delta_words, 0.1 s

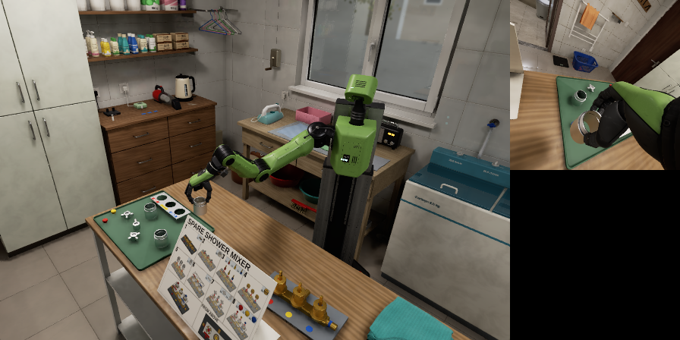R -201 754 1141, -1 100 0, -100 -1 -7, 43, tips 15 17 124, 24 74 125, 7 74 125, -11 43 56. Base. Camera 1775, 2 47 88, 100 -3 0

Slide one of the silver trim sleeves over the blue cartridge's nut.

R right 27 near 20 ccw 4 close 15t501521496i499489498m500490497r500500500 B500500500
